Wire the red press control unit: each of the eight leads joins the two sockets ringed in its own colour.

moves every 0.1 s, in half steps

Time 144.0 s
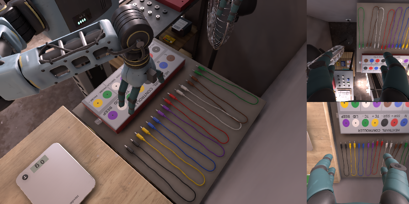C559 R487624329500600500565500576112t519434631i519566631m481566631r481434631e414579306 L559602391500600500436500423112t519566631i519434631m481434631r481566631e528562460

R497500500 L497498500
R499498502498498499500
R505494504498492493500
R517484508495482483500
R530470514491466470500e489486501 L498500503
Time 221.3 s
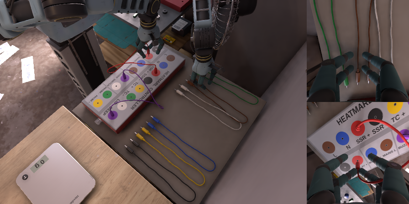C559 R489664405498600499406497466044t519470631i519530631m481508626r481492626e446570357 L546682374514598485427500432019t519517631i519483631m481483631r481517631e529603455

R497510500e503516493 L473506527
R497508500500500497500e504512495 L472502529
R497506500 L477504522
L483508515
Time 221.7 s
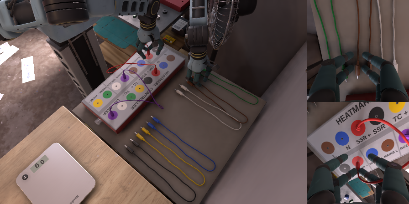C559 R489666405499600499406498466044t519470631i519530631m481508626r481492626e446572357 L541683379514598484427500431019t519517631i519483631m481483631r481517631e530601459

L491508508
L495506503
hold
hold
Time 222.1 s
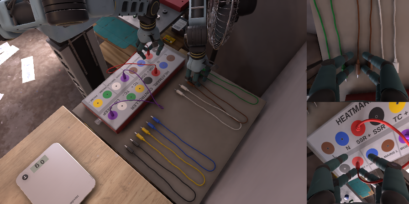C559 R489666405499600499406498466044t519470631i519530631m481508626r481492626e446572356 L541683379514598485427500431019t519517631i519483631m481483630r481517631e530602459

Lm500500501
Lr500501501
Lt500495500i500505500m500503501r500497501
R497506500 Lm500504501r500496501
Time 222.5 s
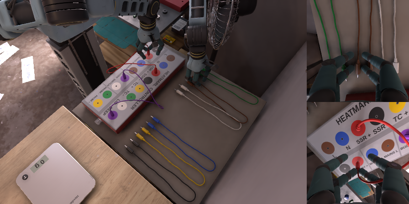C559 R489666405499600499406498466044t519470631i519530631m481508626r481492626e446572356 L541683379514598485427500431017t519516631i519484631m481484631r481517631e530602459

R497512500e505518494 L496508502t500495500i500505500m500505500r500495500
R498520499e507528491 Lt500495500i500505500m500506500r500494500
R498524499e507530491 Lt500495500i500505500m500506500r500494500
R498526499 Lt500495500i500505500m500506500r500494500
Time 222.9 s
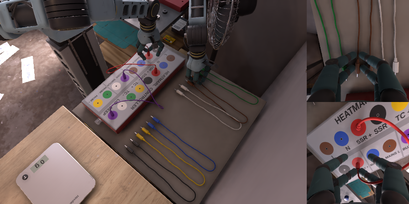C559 R489668405499600499406499467044t519470631i519530631m481508626r481492625e447575355 L541683380514598485427500431002t519509631i519490631m481486632r481513632e530602459

R497526498 Lt500495500i500505500m500507499r500493499
R497524498 L498510499t500499499i500502499m500505498r500496498
R498518499 Lt500497498i500507497m500510496r500491496
Lt500493496i500512493m500516493r500486493
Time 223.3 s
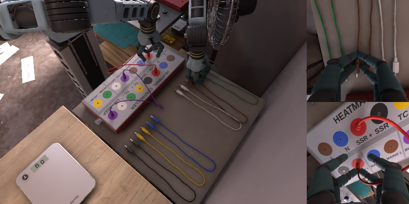C559 R489670405499600500406499467044t519470631i519530631m481509625r481492624e447577355 L541683380514598485427500431000t519507631i519493631m481486632r481511631e530602459

Lr500486494
Lt500499500i500502499m500507498r500495498
hold
L498500499
L498492499t500499499
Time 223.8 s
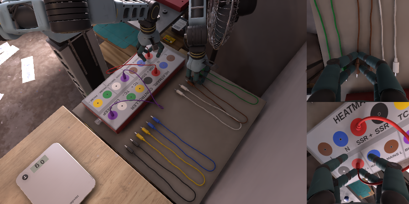C559 R489670405499600500406499467044t519470631i519530631m481509625r481492624e447577355 L541683380514598485427500431000t519507631i519493630m481487631r481510631e530602459

L503476493
L510460485498502499500
L509436476495510496500
L502420471489522494500
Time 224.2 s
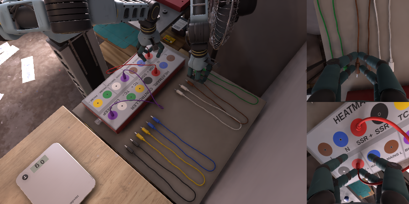C559 R490670405499600500406499467044t519470631i519530631m481509625r481493624e447577355 L542678378514598484426500432000t519507630i519493630m481487631r481511631e530600459

L486416473480540489500
L468424479471556485500
L452436490468566482500
L443446495467570481500e499490571
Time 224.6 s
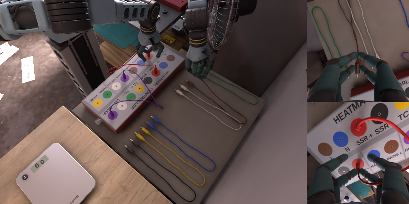C559 R490670405499600500406499467044t519470631i519530631m481509625r481492624e447577355 L539666374515594470413498451000t519507630i519493630m481487631r481511631e530596466

L439452500467570481500e496496569
L439456500464572481500e493498566
L439458502465572483500
L441460504465570483500
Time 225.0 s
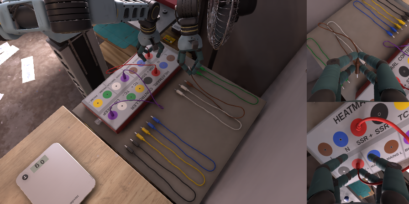C559 R490670405499600500406499467044t519470631i519530631m481509625r481492624e447577355 L528657373507583445400505494000t519507630i519493630m481487631r481511631e529595478

L448464504470562483500
L456470503474550487500
L472480500483532492500
hold
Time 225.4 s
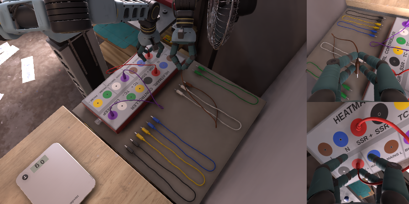C559 R490670405499600500406499467044t519470631i519530631m481509625r481492624e447577355 L521651373495574433404515523000t519507630i519493630m481487631r481511631e528597485

hold
hold
hold
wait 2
L499502502
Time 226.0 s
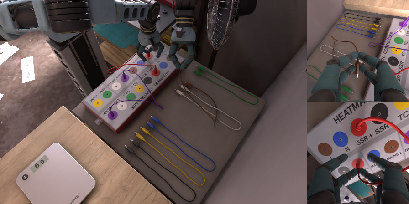C559 R490670405499600500406499467044t519470631i519530631m481509625r481492624e447577355 L520651373493573432404515525000t519507630i519493630m481487631r481511631e528597485

L499502502500502500500
hold
hold
hold
hold
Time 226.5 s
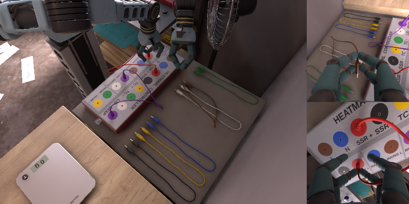C559 R490670405499600500406499467044t519470631i519530631m481509625r481492624e447577355 L520651373493573432405515526000t519507630i519493630m481487631r481511631e528597486

R497506500
R497502500
R497498500
R497494500
hold
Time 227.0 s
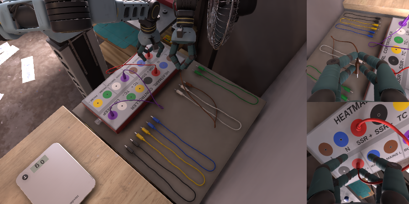C559 R490669405499600499406498466044t519470631i519530631m481509626r481493624e447576355 L520652373493573432405515526000t519507630i519493630m481487631r481511631e528597486

hold
hold
Rm500509499r500490500
Rm500512501r500487502
Rm500516504r500482505
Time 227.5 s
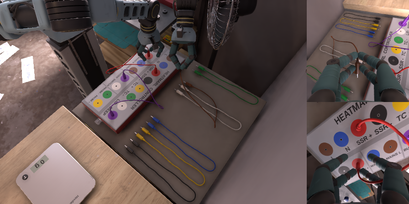C559 R490669405499600499406498466044t519470631i519530631m481514626r481487625e447576355 L520651373493573432405515526000t519507630i519493630m481487631r481511631e528597486

Rm500520504r500480504
R496500499m500520503r500480503
Rm500521501r500479501
Rm500517501r500484501
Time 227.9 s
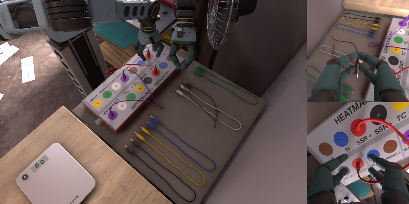C559 R489669405499600499406498466044t519470631i519530631m481534630r481467630e447576355 L520651373493573432405515526000t519507630i519493630m481487631r481511631e528597486

Rm500512501r500488501
Rr500493501
hold
hold
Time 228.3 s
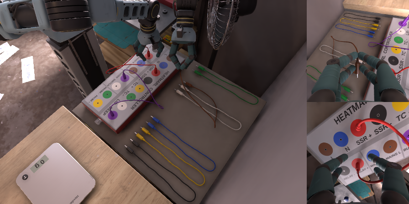C559 R489669405499600499406498466044t519470631i519530631m481548631r481452631e447576355 L520652373493573432405515526000t519507630i519493630m481487631r481511631e528597486

hold
R497470500t500482500i500517500m500499500
R497436500t500479500i500520500m500502500r500498500
R497394500
R494368495502500501500r500498500
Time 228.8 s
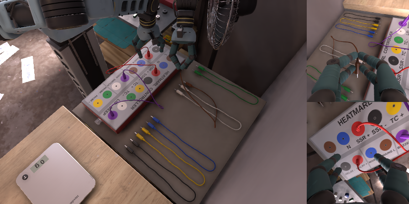C559 R489660405499600499406499466079t519451631i519547632m481549631r481451631e445572354 L520652373493573432405515526000t519507630i519493630m481487631r481511631e528597486

R478364480510504500500
R459378455521508499500m500501500
R439418416538516497500
R434458383552524496500
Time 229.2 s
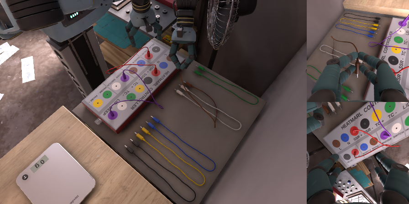C559 R485640399500600508405503470085t519449631i519550631m481550631r481450631e434564341 L520651373493573432405515526000t519507630i519493630m481487631r481511631e528597486

R463492363566530494500
R507512357572532493500
R553524363572532493500
R583532374569532494500 L499500502
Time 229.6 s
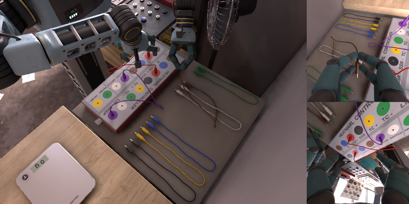C559 R484640378508589546401514490085t519449631i519550631m481550631r481450631e413579316 L520651373493573432405515526000t519507630i519493630m481487631r481511631e528597486

R600534385565532493500
R611536394562532493500e524604499
R616540406560530492500
R618546426557528492500
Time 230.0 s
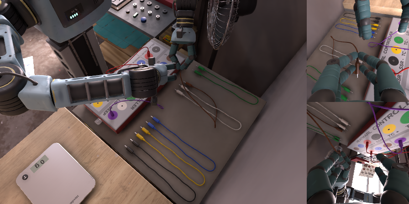C559 R500644362519569570402516510085t519449631i519550631m481550631r481450631e415597314 L520652373493573432405515526000t519507630i519493630m481487631r481511631e528597486

R597548472543522494500
R567548515525514494500
R535532533
hold
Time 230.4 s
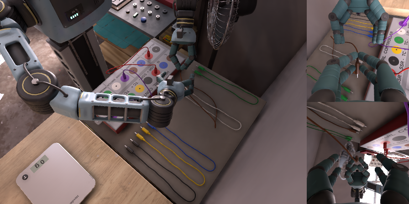C559 R516652358529550581404515525085t519449631i519550631m481550631r481450631e424609321 L520652373493573432405515526000t519507630i519493630m481487631r481511631e528597486

R503504512500502500500
R499500504
hold
hold
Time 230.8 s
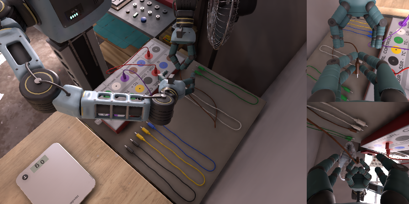C559 R517653359530550581405515526085t519449631i519550631m481550631r481450631e425609321 L520652373493573432405515526000t519507630i519493630m481487631r481511631e528597486

hold
R507512523t500507500i500493500m500493500r500507500
R515524542t500504501i500494501m500494501r500506501
R517530549t500517500i500475499m500474499r500526499
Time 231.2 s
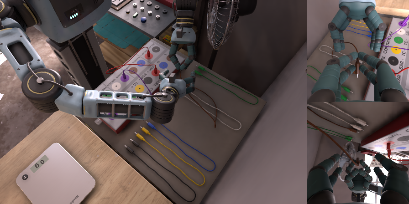C559 R517654361530550581404515526079t519452631i519547631m481547631r481452631e426610323 L520652373493573432405515526000t519507630i519493630m481487631r481511631e528597486

R514524540t500504500i500496500m500496500r500505500
R507514523t500503499i500498499m500498499r500502499
R501506511t500499499
hold
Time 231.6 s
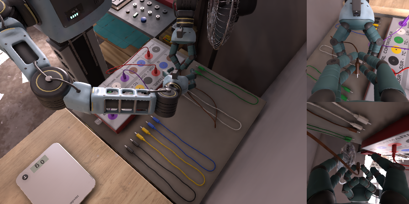C559 R520658367530550581404515526063t519460631i519538631m481538631r481462631e429612325 L520652373493573432405515526000t519507630i519493630m481487631r481511631e528597486

Rt500501500
hold
hold
Rt500510500i500491500m500484500r500515500
Rm500486501r500514501
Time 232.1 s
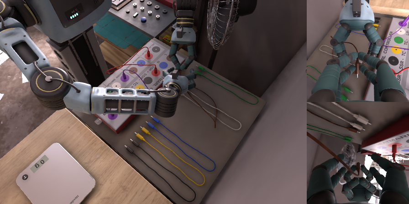C559 R520658367530550581405515526054t519466631i519536631m481533631r481467631e429612325 L520652373493573432405515526000t519507630i519493630m481487631r481511631e528597486

Rm500480497r500520497
Rm500480495r500520495
Rm500480494r500520494
Rm500481492r500519492
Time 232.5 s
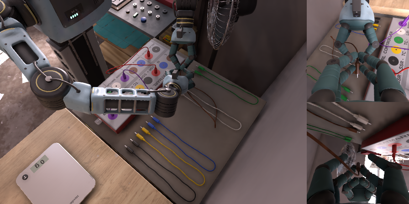C559 R520658367530550581405515526044t519470631i519531631m481510627r481490627e429612325 L520652373493573432405515526000t519507630i519493630m481487631r481511631e528597486

Rm500482491r500518491
Rm500483490r500517490
Rm500483490r500517490
R497498500
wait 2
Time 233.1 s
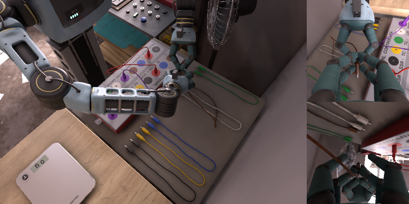C559 R520658367530550581405515526044t519470631i519530631m481509626r481492626e429612325 L520652373493573432405515526000t519507630i519493630m481487631r481511631e528597486

L498488512t500499500i500502499m500506498r500495498
L500476523500498500500t500504500i500497500m500502499r500500499
L502462535502494501500t500508501i500492501m500498500r500504500
R496496499 L507456539507488503500t500509501i500490501m500494501r500507501
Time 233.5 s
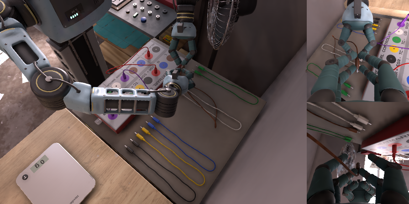C559 R520658367530550581405515526044t519470631i519530631m481509626r481492626e429612325 L521648377494573432404515524007t519512631i519489631m481488631r481512631e527596489

R484492488 L517474524518470509500m500494501
R473488473 L527500501530452517500m500497500r500504500
R464484461 L533524481538438520500e521474422
R463484457 L535536469542432521500
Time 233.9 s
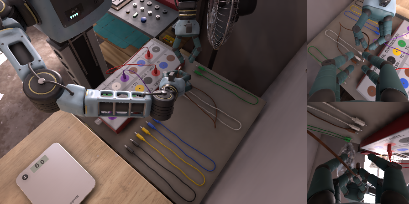C559 R516656363530550581405515526044t519470631i519530631m481509626r481492626e426611322 L526648378502583445400503500018t519517631i519483631m481484631r481517631e527594486

R471488469 L536542468543430519500
L538544469543430519500
L538548472542430521500
L538552472542430521500
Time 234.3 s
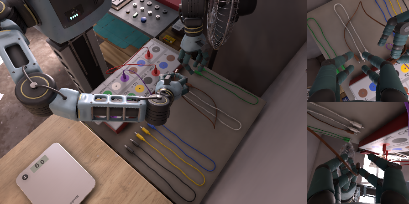C559 R514655360530550581405515526044t519470631i519530631m481509626r481492626e422611320 L533656373508595470408495460018t519517631i519483631m481484631r481517631e530591468

L537562473542430521500
R497498500 L536570475541432520500
L528584481533444516500
L518590487522460510500
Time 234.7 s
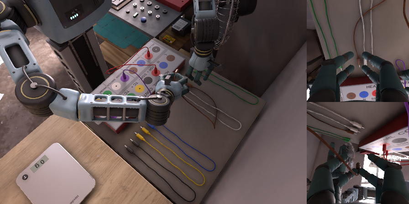C559 R514655360530550581405515526044t519470631i519530631m481509626r481492626e422611320 L538669369503600494429498430018t519517631i519483631m481484631r481517631e528595449

L509584495512478504500
L503568500
L499542502
L498520503
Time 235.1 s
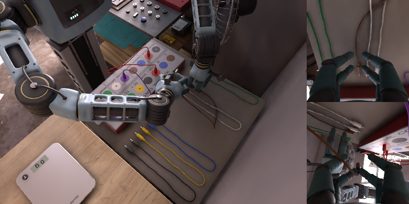C559 R514655360530550581405515526044t519470631i519530631m481509626r481492626e422610320 L539679369503600498434500425018t519517631i519483631m481484631r481517631e526601443

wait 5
R498498503
hold
R498498503
hold
L499498502
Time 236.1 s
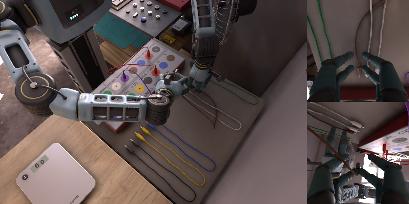C559 R514655360530550581405515526044t519470631i519530631m481509626r481492626e422610320 L539680369503600497434500425018t519517631i519483631m481484631r481517631e526601443

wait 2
L498498503t500495501i500503501
hold
Lt500494500
L499498502t500495499i500504500
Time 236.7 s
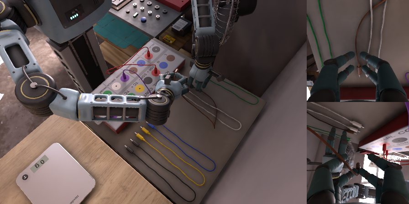C559 R514655360530550581405515526044t519470631i519530631m481509626r481492626e422610320 L539679369503600497434500425011t519512632i519485632m481484631r481517631e526601443

Lt500496499i500505499
Li500505499
Li500504499
hold
hold
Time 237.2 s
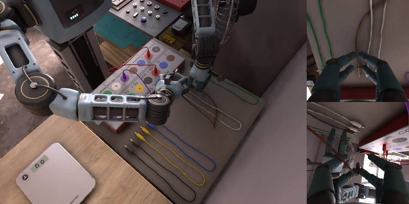C559 R514655360530550581405515526044t519470631i519530631m481509626r481492626e422610320 L539679369503600497434500425002t519508631i519491631m481484631r481517631e526601443

L497510500500504500500
L494520501500506500500
L485522509500506500500
L476516517
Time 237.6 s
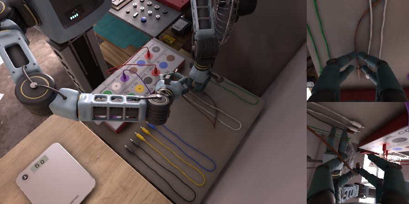C559 R514655360530550581405515526044t519470631i519530631m481509626r481492626e422610320 L539682369503600497432500427001t519508631i519491631m481484631r481517631e526602443

L470506525500502500500
L470502527
L476504524e504492514
L485508516
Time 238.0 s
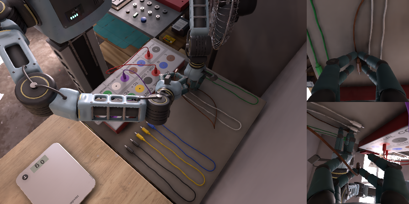C559 R514655360530550581405515526044t519470631i519530631m481509626r481492626e422610320 L534683373503600497431500427001t519508631i519491631m481484631r481517631e527602447

L491508508
hold
hold
hold
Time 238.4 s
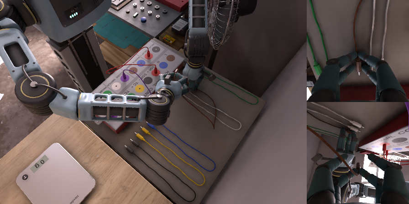C559 R514655360530550581405515526044t519470631i519530631m481509626r481492626e422610320 L534684374503600497431500427000t519508631i519491631m481484631r481517631e527601447

Lm500499500
Lr500492500
Lm500512499r500489499
Lm500512499r500488499
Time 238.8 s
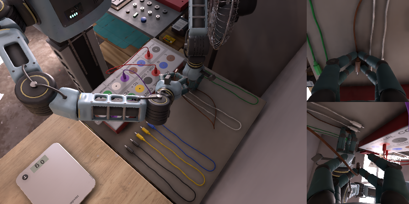C559 R514655360530550581405515526044t519470631i519530631m481509626r481492626e422610320 L533684374503600498431500427000t519508631i519491631m481483631r481514631e527601447

Lm500510499r500488498
Lr500487497
Lr500484495
Lr500481491
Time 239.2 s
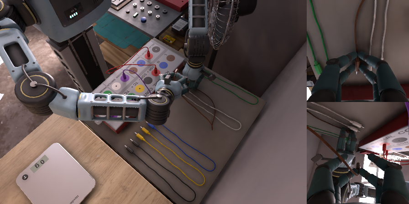C559 R514655360530550581405515526044t519470631i519530631m481509626r481492626e422610320 L533684374502600498431500427001t519508631i519491631m481486633r481510633e527601447

hold
Lr500483492
Lr500484492
Lr500485492
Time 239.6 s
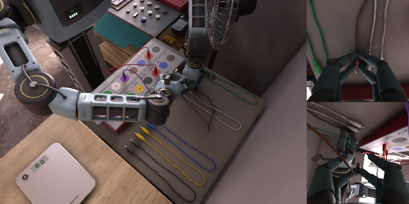C559 R514655360530550581405515526044t519470631i519530631m481509626r481492626e422610320 L533684374502600498431500427001t519508631i519491631m481485633r481509632e527601447

Lr500486493
hold
hold
R479488514484492500500 L500496503
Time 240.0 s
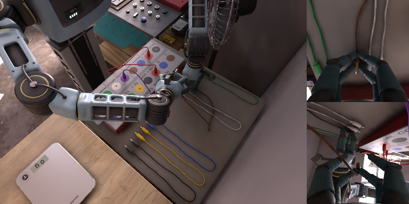C559 R514655360530550581405515526044t519470631i519530631m481509626r481492626e422610320 L533684374502600498431500427001t519508631i519491631m481485633r481509632e527601447

R459478526467482499500 L502488501
R435462543446470500500 L507472495
R418454555435462502500 L513454487498502499500r500498498
R407448562428458501500 L512434479489516494500r500497497
